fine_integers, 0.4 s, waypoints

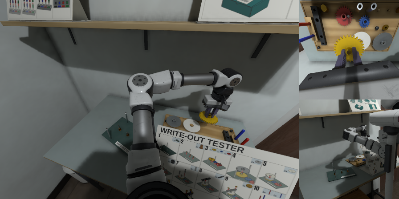R 689 -240 1059, 1 -1 -100, -10 99 -1, 20. Base. Camera 255 15 1474, 77 14 -63, 17 -98 0
68887,-23966,105854,-1594,31318,-136,2040,0,0,0

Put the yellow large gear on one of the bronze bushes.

66575,-9474,106673,-2156,31331,-65,0,-20,-18,-1
